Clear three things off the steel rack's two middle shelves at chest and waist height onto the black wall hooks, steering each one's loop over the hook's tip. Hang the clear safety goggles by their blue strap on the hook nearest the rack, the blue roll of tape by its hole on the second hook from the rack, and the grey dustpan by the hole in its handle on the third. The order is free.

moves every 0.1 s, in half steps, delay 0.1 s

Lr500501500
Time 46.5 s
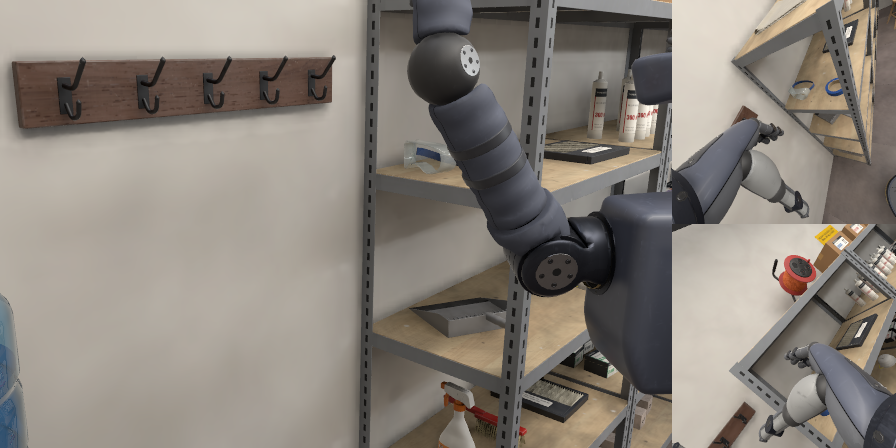C515 R656498565403491524525482595096t515488623i521606624m504606625r487607622l472604602e748560558 L544488539500600500506500400096t515512623i521394624m504394625r487393622l472396602e535509478

L500504503501502499500
L501510507504504499500t500499500i500501500m500501500l500501500
L501522516507506499500t500496501i500502501r500501500l500501501
L502536526510508496500t500483504i500509503m500507501r500504500l500503502
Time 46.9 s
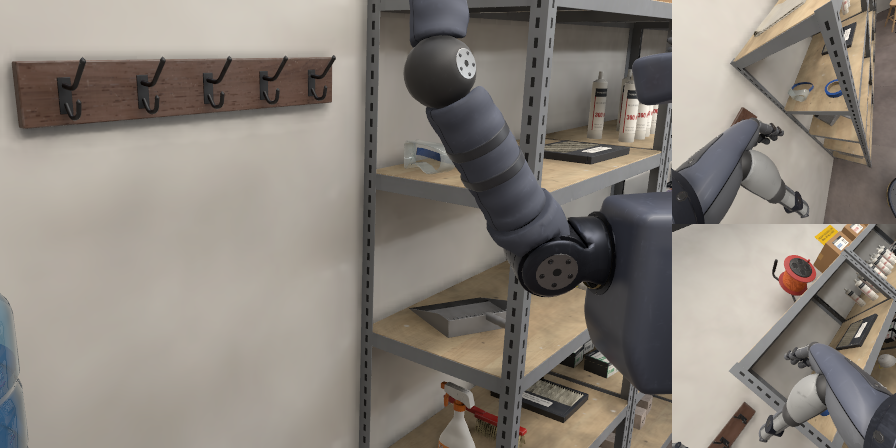C515 R656498565403491524525482595096t515488623i521606624m504606625r487607622l472604602e748560558 L544490541500600503504503400096t515510623i521396625m504394625r487394622l472397603e532511478

L501550537514514495500t500496501i500504501m500501500
L503564547521518494500i500501500r500501500l500499500
L502576555526522492500i500499500m500499500r500503500l500503501
L503584560527524491500t500490501i500505501m500504500r500506500l500504502
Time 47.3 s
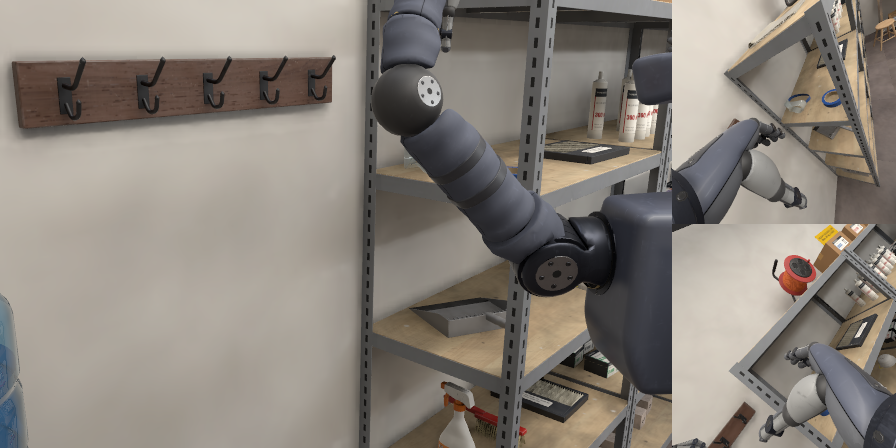C515 R656498565403491524525482595096t515488623i521606624m504606625r487607622l472604602e748560558 L545503551506599516492517402093t515506625i521399626m504396625r488398622l472399604e519523476

L505586564526524492500t500497500i500504500m500504500r500504500
L507584567524524494500t500497499m500505499r500504500l500501501
L510576567523526498500t500501499i500500499m500504500r500505500l500502501
L510566567523526504500t500498499i500502499m500506500l500503501
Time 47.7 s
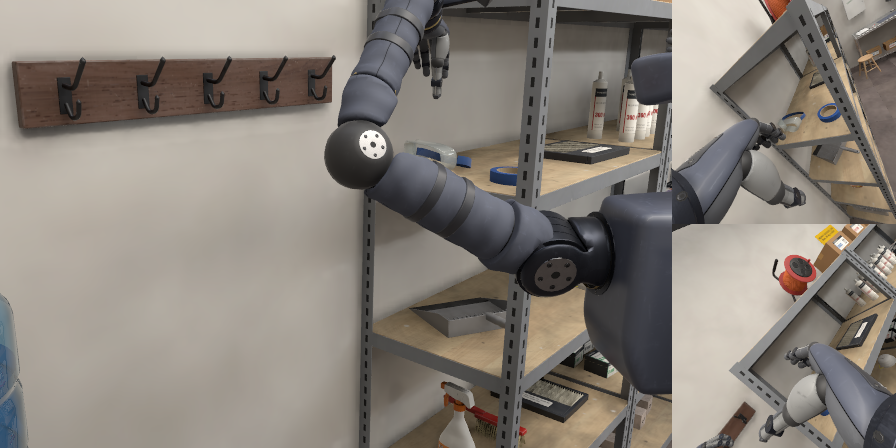C515 R655498565403491524525482595096t515488623i521606624m504606625r487607622l472604602e748560558 L547521565514594532475534410083t515500624i521404626m504402625r488404622l472404607e505542481

L510554567519524509500t500495500i500504500m500506500r500505500l500503501
L510544567515524516500t500495500i500504500m500505500r500505500l500503501
L512534568512526522500t500495500i500505500m500505500r500505500l500504501
L513526570512526524500t500496500i500504500m500505500r500504500l500504501
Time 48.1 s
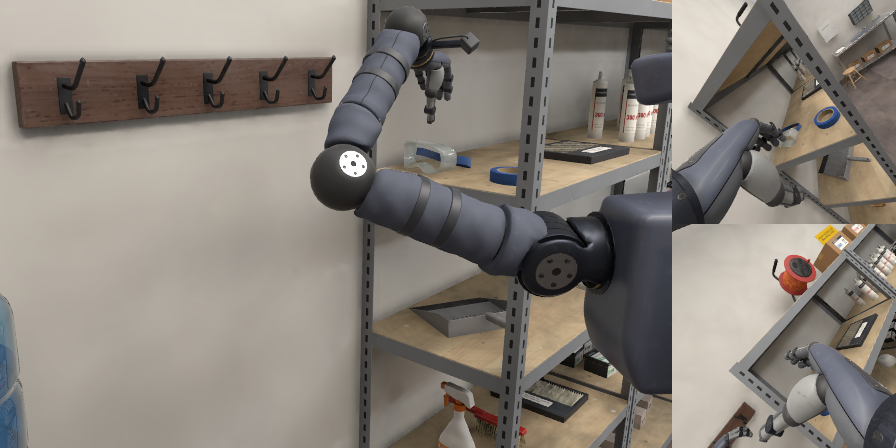C515 R655498565403491524525482595096t515488623i521606624m504606625r487607622l472604602e748560558 L549531580511591540455540421072t515495624i521409626m504409625r488411622l472409608e503546488

L513522570512524527500t500496500i500504500m500505500r500504500l500504501
L513522570512524527500i500501500m500501500
L510522570510524526500t500485499i500508500m500503500
L509522571510524526500t500499500i500504500m500503500
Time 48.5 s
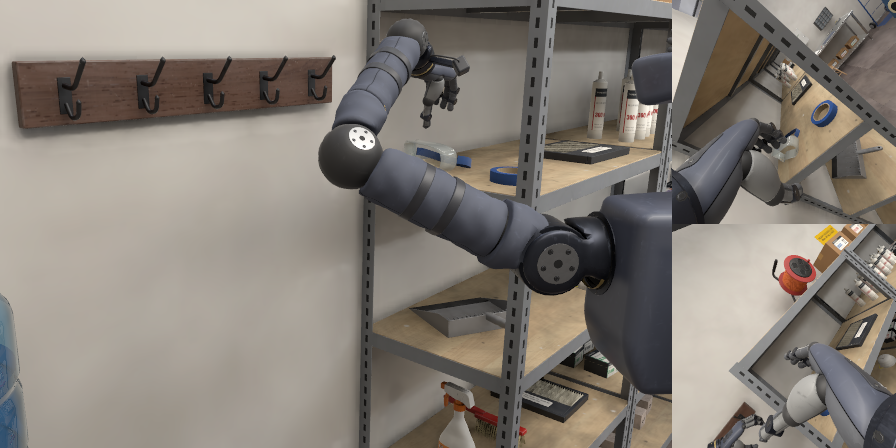C515 R656498565403491524525482595096t515488623i521606624m504606625r487607622l472604602e748560558 L551535595501589546434535434061t515489624i521413626m504413625r488415622l472412609e506539495

L506524577510520523500t500488499i500507500m500505500
L503524582509518519500t500506500i500499500m500501500
L498524589507514513500
L495524595507510510500
